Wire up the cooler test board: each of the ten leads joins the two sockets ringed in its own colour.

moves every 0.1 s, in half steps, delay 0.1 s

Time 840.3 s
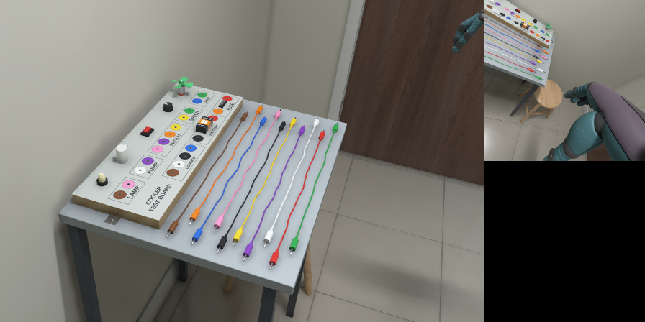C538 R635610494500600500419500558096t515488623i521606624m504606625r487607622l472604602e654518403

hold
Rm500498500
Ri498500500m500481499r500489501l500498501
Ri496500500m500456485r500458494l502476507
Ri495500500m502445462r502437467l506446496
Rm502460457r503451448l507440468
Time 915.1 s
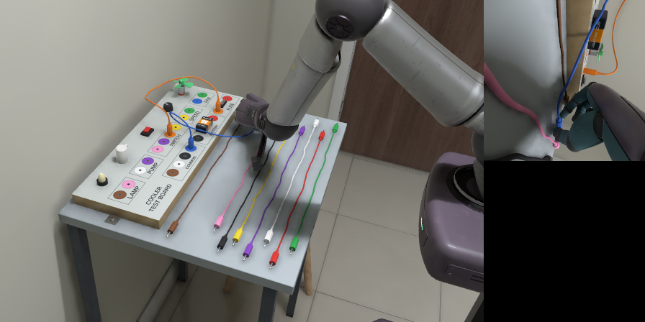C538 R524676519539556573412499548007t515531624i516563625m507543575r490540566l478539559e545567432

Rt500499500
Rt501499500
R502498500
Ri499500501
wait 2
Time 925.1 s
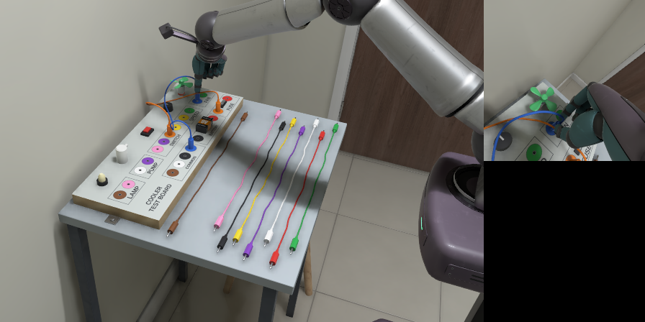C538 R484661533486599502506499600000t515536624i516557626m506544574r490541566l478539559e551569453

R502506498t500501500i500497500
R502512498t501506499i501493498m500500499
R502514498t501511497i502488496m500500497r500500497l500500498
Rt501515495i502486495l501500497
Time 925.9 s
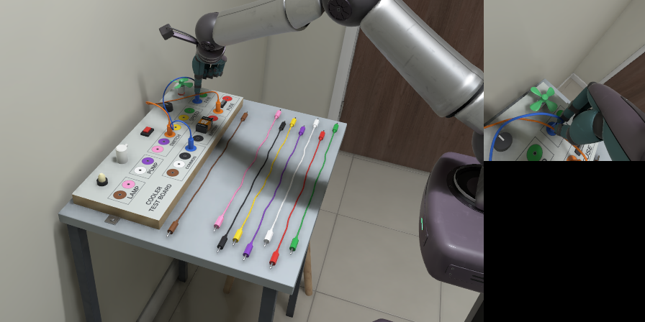C538 R484662533486599502506499600000t515536626i517551625m506544570r490541562l479539556e551570453

Rm500500497r500500497l500500498
R504510501
R504514503m500500497r500501498l500501498
R504520503
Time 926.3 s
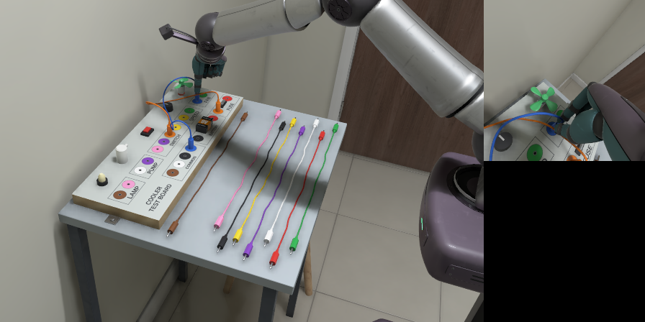C538 R484662533486599502506499600000t515537626i517551626m506544567r490541559l479540553e551570453

R504526501
R504532499m500501498r499501499l500501499
R504532499
R504536499
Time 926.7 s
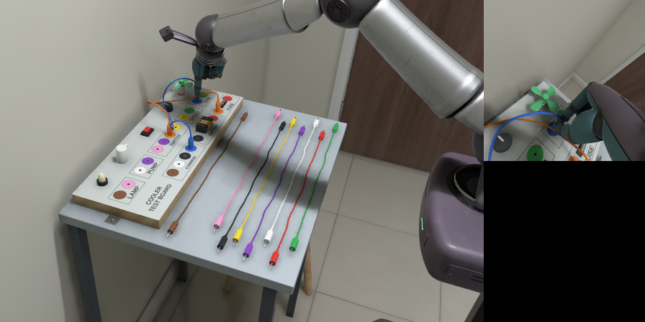C538 R484663534485599502506499600000t514536626i517551625m506544564r490542557l478541552e550571453

R504538499
R504538499
R504528499
R504512499
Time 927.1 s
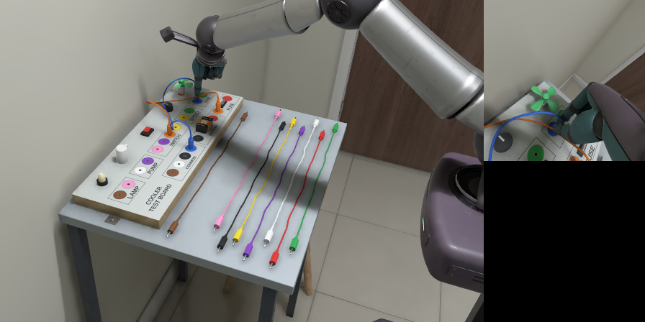C538 R483663534485599502506499600000t514536626i517551625m506545563r490542557l478542551e550571453

R504504499
R504504499
hold
hold
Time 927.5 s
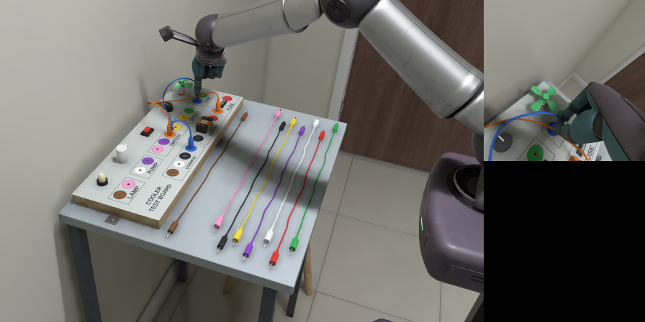C538 R484663534486599502506499600000t514536626i517551625m506545563r490542557l478542551e550571453

R502498500
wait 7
Rr500501499
Rt502515495i502489496m500500501r500501500
Rt501506497i500499499m500499505r500500502l501498502
Rt501497499i498511501m500501507r500498507l500499505
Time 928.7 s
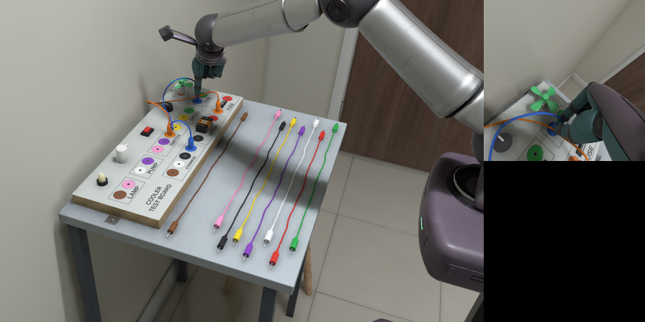C538 R484663534486599502506499600000t514536626i517551625m506545563r490543556l478542551e550570453

Rt501495499i498512500m500499509r500498508l501498507
R502498498t501495499i498514499m500499507
Ri500507498r500499503
Ri500503500l500500502
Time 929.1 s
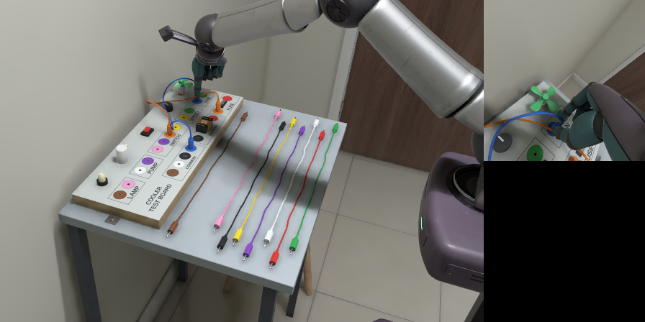C538 R484663534486599502506499600005t515532625i515561626m506544573r490541564l479539558e550570453

Rr500500501l500500501
R502492498i500499500
R504480499
R509458497
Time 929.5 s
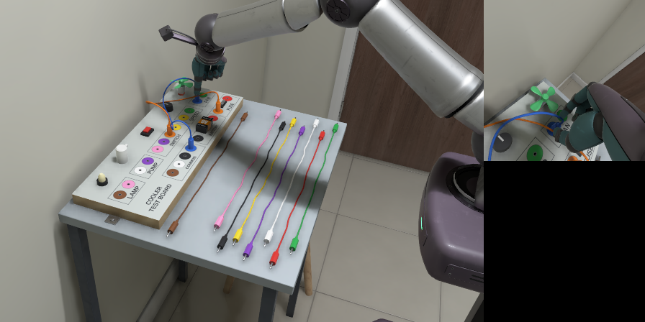C538 R484662534486599502506499600008t515530624i516563625m506544574r490540566l479539559e550570453

R513434494
R533416483499506504500
R558410464500514512500
R589434442503524521500
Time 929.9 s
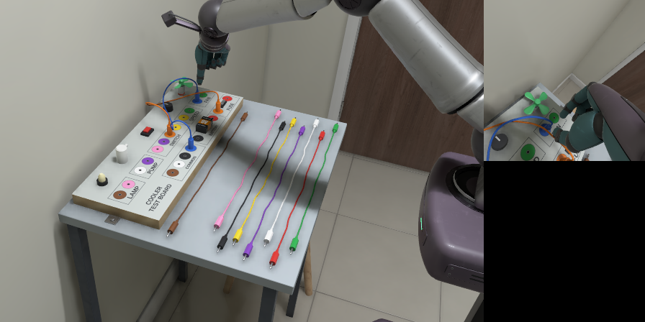C538 R485654533486599502507499600008t515530624i516563625m506544574r490540566l479539559e554564451

R612472424504532529500
R614528424505534531500
R598578436506532527500
R569606456503524519500
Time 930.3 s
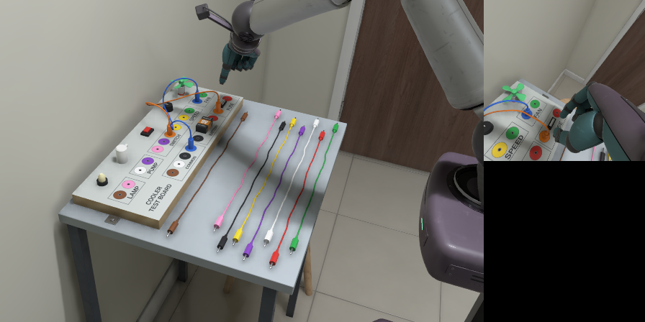C538 R500647523472596507522499598008t515530624i516563625m506544574r490540566l479539559e561550437

R540612474502514510500
R522596489
R511578496
R507554497
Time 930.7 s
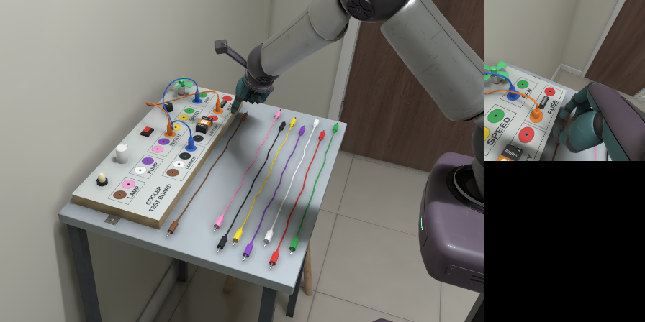C538 R509666517465593512532500595008t515530624i516563625m506544574r490540566l479539559e552557428

hold
hold
hold
hold
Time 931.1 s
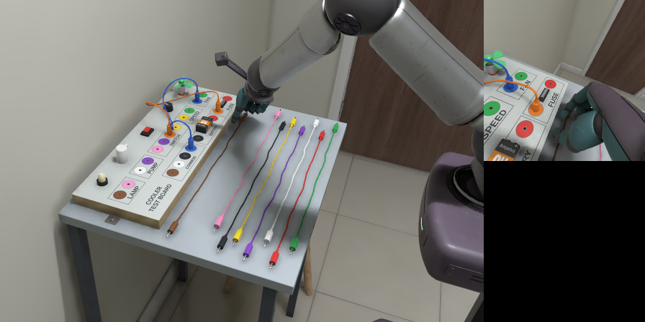C538 R509671517465593512532500595008t515530624i516563625m506544574r490540566l479539559e548562427

R500500502t500504500i500496500
R500504502500500502500
R499508504t500504500i500496500
R500512502t500504500i500496500
R502514502t500501500i500498500
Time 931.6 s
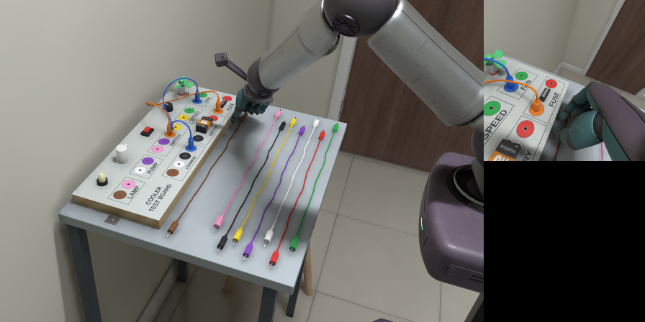C538 R509672517465593512532500595002t515534624i516559625m506544574r490540566l479539559e547563427

R502514500t500502500i500498500
R502514500t500503499i501496499
R502514500t500501500i500499500
R502514500t500505499i501495499m500500499r500500499l500500499
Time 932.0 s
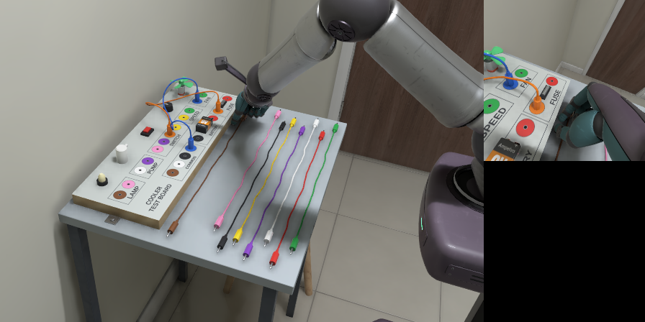C538 R509674518464593512532500595000t515537624i516555625m506544574r490540566l479539559e546565427

R502512500t499500500i500499500m499500500r500499500l501500500
R502508500t500499501i500502501m499500500r500500501
R502498500m500500501r500500501l500500501
Rt499497501
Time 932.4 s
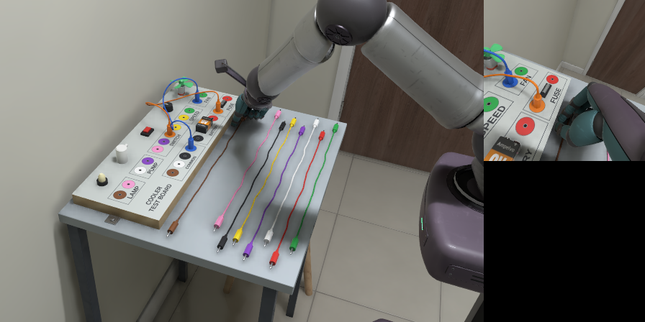C538 R509676518464593512532500595000t516539624i517554625m506543574r490540566l479539559e545566427

Ri499502500
Ri499502500
Rt499497501
hold
R506500499i500499500
R517500494i500499500
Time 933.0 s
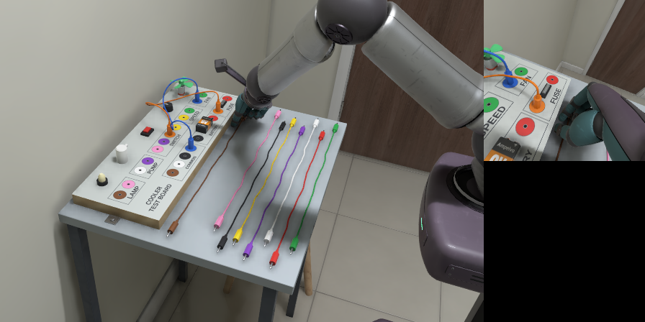C538 R509675518464593512532500595000t515537625i516557626m506544575r490540566l478539560e545566427

R528500488
R537500485t498498500
R539500484
R539500485
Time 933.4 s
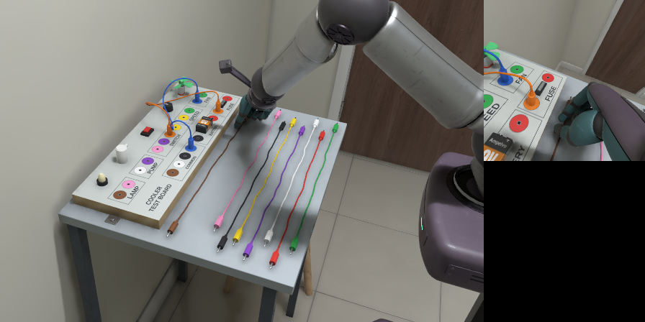C538 R512675516464593512532500595000t516536625i516556626m506544575r490540566l478539560e546565425

R531500484t498500500
R508500485t498500500
R486500484
R472500484t498500500
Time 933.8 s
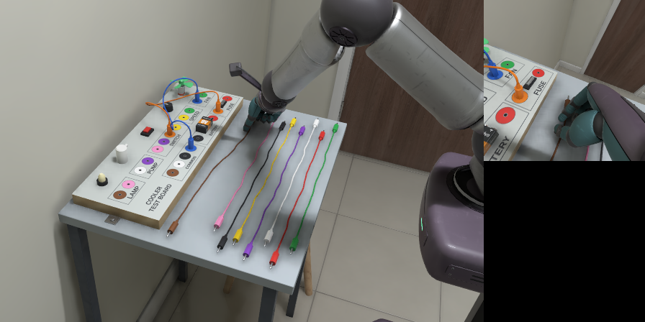C538 R517675514464593512532500595000t515536625i516556626m506544575r490540566l478539560e546565422

R466500481
R465500475
R468502469t500499500
R469502465t501499500
